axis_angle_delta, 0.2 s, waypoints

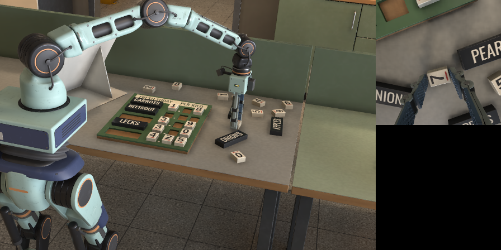R 468 -517 29, 0 0 -100, 100 -7 1, 51. Base. Camera -1235 -748 850, 87 21 -45, 26 -96 6

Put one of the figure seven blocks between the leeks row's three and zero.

rotation: -0.70 -0.66 -0.29 0.1; gripper: 1.1
base: 0.0 0.0 0.0
